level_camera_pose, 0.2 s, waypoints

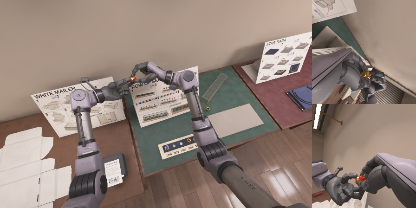R -94 500 426, -91 39 -16, -40 -67 63, 11, tips 15 33 124, 22 60 125, 5 58 125, -12 43 56, -28 40 51. L -120 510 420, 88 -39 26, -20 -82 -54, 21, tips 15 -29 124, 22 -64 125, 5 -65 125, -12 -43 55, -28 -40 51. Base. Head -17 60. Camera 877, 0 87 50, 100 0 0
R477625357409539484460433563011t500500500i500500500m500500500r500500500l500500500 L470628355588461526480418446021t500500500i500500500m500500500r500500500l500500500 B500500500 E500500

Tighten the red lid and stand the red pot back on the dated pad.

R477625357410539484460433563000t503516495i499491497m500493497r500499501 L470628355588461526480418446022t500501500l500500501
